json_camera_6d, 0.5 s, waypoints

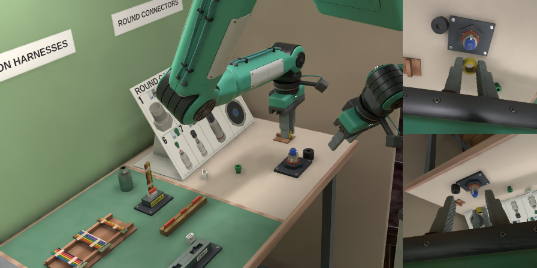R 331 16 1144, -22 53 82, -85 32 -43, 45. L 231 -7 1304, 10 88 46, -60 42 -68, 21. Base. Camera 1528, -9 -88 -46
{"right": {"position": [0.331, 0.016, 1.144], "rotation": [0.486, 0.787, -0.379, -0.847, 0.317, -0.427], "gripper": 0.045}, "left": {"position": [0.231, -0.007, 1.304], "rotation": [0.795, 0.211, -0.569, -0.599, 0.424, -0.679], "gripper": 0.021}, "base": [0.000, 0.000, 0.000]}

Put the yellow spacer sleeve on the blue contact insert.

{"right": {"position": [0.332, 0.016, 1.144], "rotation": [0.486, 0.787, -0.380, -0.847, 0.317, -0.428], "gripper": 0.045}, "left": {"position": [0.248, 0.015, 1.307], "rotation": [0.801, 0.200, -0.564, -0.590, 0.426, -0.686], "gripper": 0.018}, "base": [0.000, 0.000, 0.000]}
